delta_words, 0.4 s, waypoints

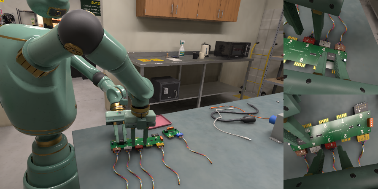R 2 402 576, 0 100 -1, 98 0 18, 34. L -71 421 608, 18 68 -71, -97 1 -24, 20. Camera 447, 1 34 94, 100 -3 0

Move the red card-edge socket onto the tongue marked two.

R right 4 down 3 near 2 tipaway 0 L right 2 down 17 away 1 tipaway 2 ccw 1 tipleft 1 close 20
